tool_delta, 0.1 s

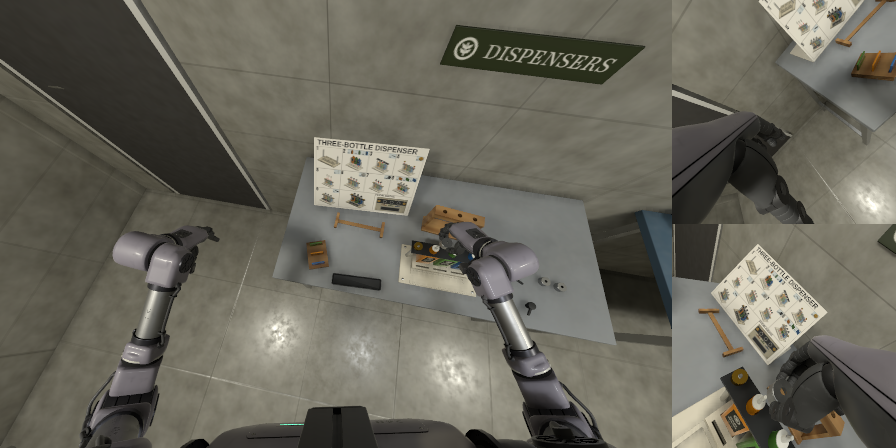R 355 692 202, 0 100 1, -22 -1 98, 26, tips 15 28 124, 22 68 125, 5 68 125, -12 43 56, -28 40 50. L -411 676 167, -22 95 -23, -24 -28 -93, 96, tips 15 12 123, 26 -105 124, 5 -106 125, -16 -106 122, -40 -102 103. Base. Camera 916, 0 93 36, 100 0 0

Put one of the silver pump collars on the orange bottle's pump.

R507501514501500498485t503526491i499488496m500487495r500500500l500499501 L501500500500500500500 B500500500
